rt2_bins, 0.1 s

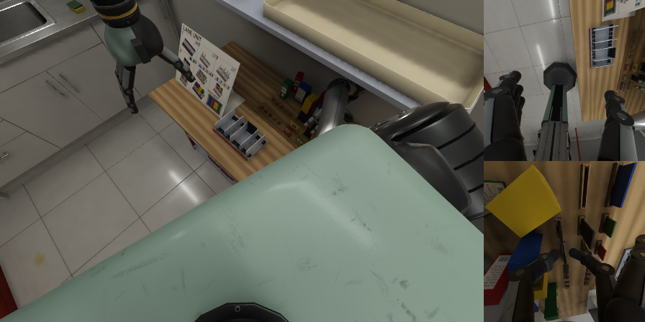R 368 -629 108, 16 14 -98, -19 98 11, 14, tips 0 -17 145, 23 103 129, 0 15 146, -23 100 132. L 484 -40 503, 0 0 -100, 0 -100 0, 126, tips 0 76 145, 23 -74 147, 0 -74 147, -23 -74 147. Base. Head -31 66. Camera 106 -34 820, 35 -21 -91, -52 -86 0

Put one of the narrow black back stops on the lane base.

0 128 128 128 128 128 128 227 128 128 128 128 128 128 128 128 128 128 128 128 128 128 128 128 128 128 0 128 128 128 128 128 128 128 128 128 128 128 128 128 128 128 128 128
